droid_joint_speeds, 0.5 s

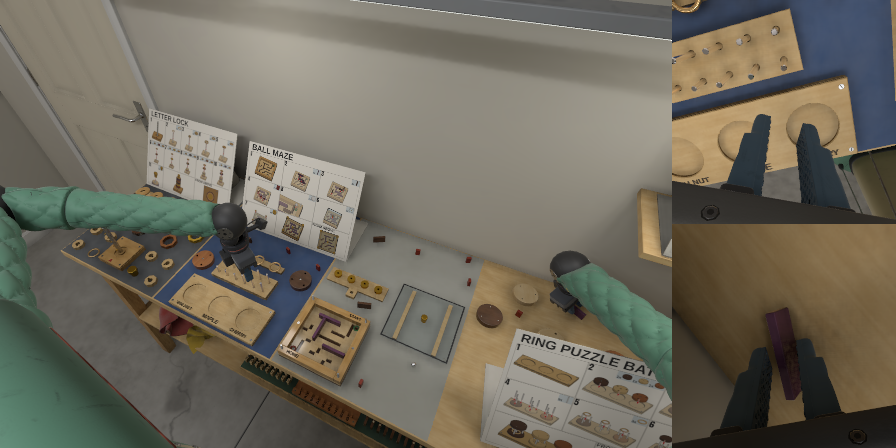R joints 87 46 -114 74 -113 65 -18, 944 -511 29, 22 -37 -90, -80 45 -39, 21. L joints 84 70 -99 130 78 -80 34, 565 325 143, 0 0 -100, -46 -89 0, 22. Torso joints 777. Base. Camera 148 -209 989, 59 34 -73, 47 -88 -4

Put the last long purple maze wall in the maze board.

[0.00, 0.00, 0.00, 0.00, 0.00, 0.00, 0.00, 1.00, 0.00, 0.00, 0.00, 0.00, 0.00, 0.00, 0.00, 0.80, 0.000, 0.000, 0.000, 0.000]
